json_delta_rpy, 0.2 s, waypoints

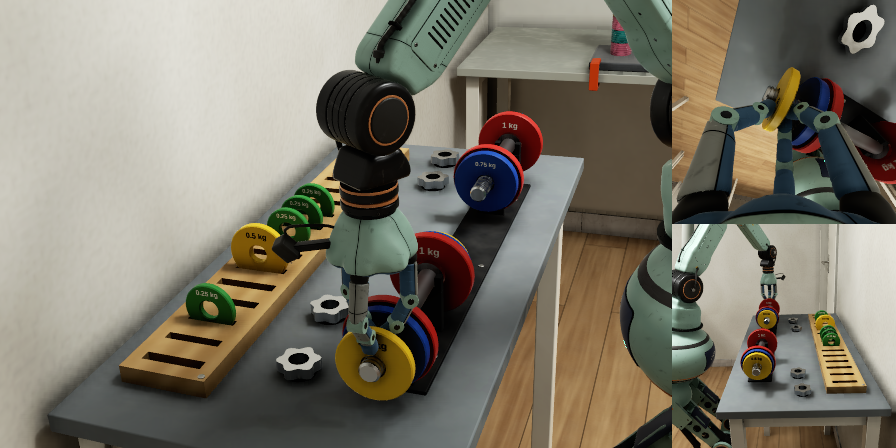R 292 374 111, 0 1 -100, -2 -100 -1, 4, tips 0 -18 146, 6 3 146, -4 3 146. Base. Camera 0 1163 635, 35 -84 -42, -93 -36 -6

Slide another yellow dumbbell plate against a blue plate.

{"arm": {"position": {"x": -0.3, "y": -1.0, "z": 0.1}, "grip": 0.04, "thumb": {"thumb_x": 0.0, "thumb_y": -2.5, "thumb_z": 0.2}, "index": {"index_x": 2.2, "index_y": 1.5, "index_z": 0.2}, "middle": {"middle_x": -2.2, "middle_y": 1.1, "middle_z": 0.2}}, "base": {"forward": -0.3, "left": 0.3, "turn_left": 0.0}}
